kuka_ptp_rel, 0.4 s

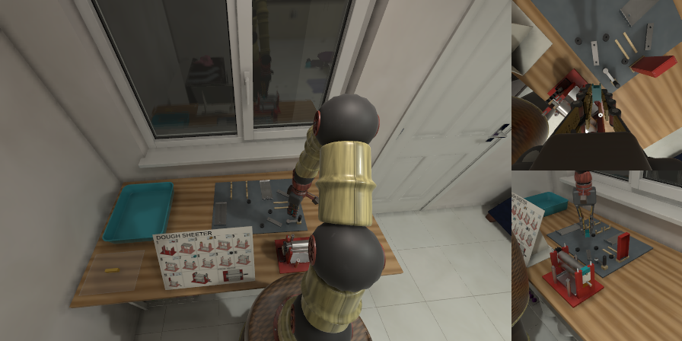R joints 32 18 29 110 0 21 -62, 429 -251 219, 2 -1 -100, 50 -87 2, 18. Torso joints 378. Base. Camera 48 152 1089, 60 -31 -74, -46 -89 0

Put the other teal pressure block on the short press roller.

PTP_REL {A1 -1.31, A2 -8.91, A3 3.17, A4 11.40, A5 0.02, A6 -5.49, A7 34.03}
GRIP(0.0)
